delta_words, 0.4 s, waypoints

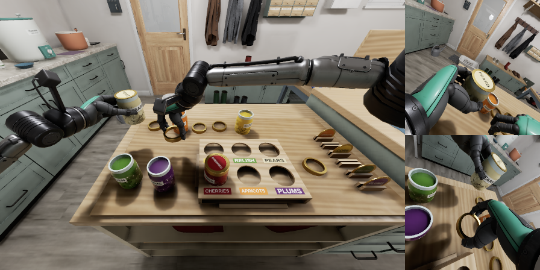R -100 301 356, 2 100 2, -82 1 58, 65, tips 15 4 125, 24 84 126, 6 84 125, -9 40 58, -21 40 53. L -248 234 407, 74 39 54, 58 3 -81, 65, tips 15 -8 124, 21 -88 125, 4 -88 125, -13 -87 122, -28 -84 109. Base. Head 0 30. Camera 435, 0 66 75, 100 0 0

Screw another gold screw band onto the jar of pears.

R right 28 up 100 near 5 ccw 32 tipright 2 close 15t501514500i499491500m500493499r499501499l500501499 L right 26 up 1 near 7 cw 3 close 15t503467495i500518499m500510499r501505500 B500500500
